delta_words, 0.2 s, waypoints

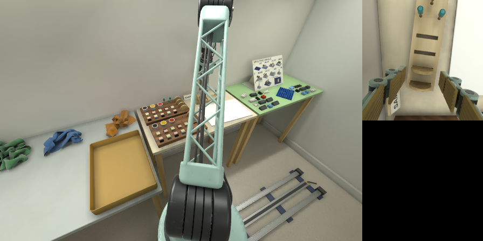R 181 624 1075, 0 100 0, 28 1 -96, 73. Base. Camera 738, 0 67 74, 100 0 0

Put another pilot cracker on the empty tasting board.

R down 10 B500500500
